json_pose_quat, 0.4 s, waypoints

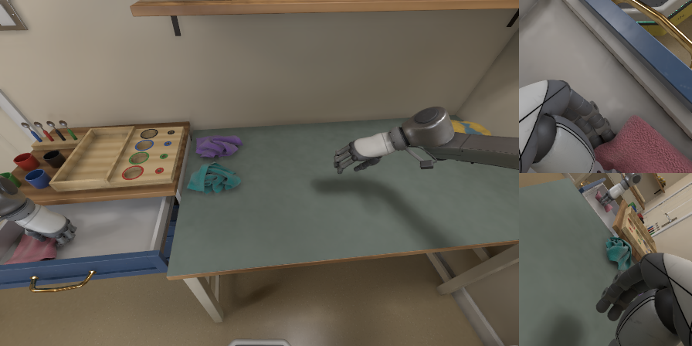R 627 -285 901, 29 15 -95, -7 99 13, 42, tips 14 21 134, 25 80 135, 7 80 135, -11 80 131. L 461 669 741, 3 50 -86, -4 87 50, 29, tips 15 -28 134, 24 -73 135, 7 -73 135, -11 -73 131. Base. Head 0 46. Camera 136 1 1391, 69 0 -72, 0 -100 0
{"right": {"position": [0.627, -0.285, 0.901], "rotation": [0.149, -0.026, 0.986, 0.072], "gripper": 0.042, "thumb": [0.014, 0.021, 0.134], "index": [0.025, 0.080, 0.135], "middle": [0.007, 0.080, 0.135], "ring": [-0.011, 0.080, 0.131]}, "left": {"position": [0.461, 0.669, 0.741], "rotation": [0.018, -0.016, 0.965, 0.259], "gripper": 0.029, "thumb": [0.015, -0.028, 0.134], "index": [0.024, -0.073, 0.135], "middle": [0.007, -0.073, 0.135], "ring": [-0.011, -0.073, 0.131]}, "base": [0.000, 0.000, 0.000], "head": [0.001, 0.801]}

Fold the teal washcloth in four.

{"right": {"rotation": [0.149, -0.026, 0.986, 0.073], "index": [0.025, 0.079, 0.135]}, "left": {"position": [0.464, 0.647, 0.756], "rotation": [0.022, -0.017, 0.967, 0.255], "thumb": [0.015, -0.027, 0.134], "index": [0.025, -0.073, 0.136], "middle": [0.007, -0.074, 0.135]}, "base": [0.000, 0.000, 0.001]}
